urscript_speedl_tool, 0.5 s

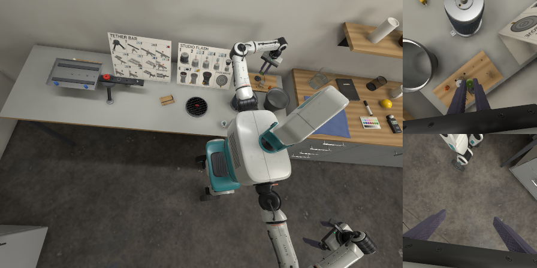R 707 965 -147, 0 100 0, 84 0 54, 128. L 583 1030 898, -1 100 0, -84 -1 55, 18. Base. Camera 1218, 12 93 35, 99 -12 0

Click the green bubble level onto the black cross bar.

speedl(in_tool([0.000, 0.002, 0.000, 0.00, 0.00, 0.00]), a=5) # right
rq_move(0) # right
speedl(in_tool([0.001, 0.003, -0.001, 0.00, 0.00, 0.00]), a=5) # left
rq_move(254) # left
set_base([-0.183, -0.010, 0.219])
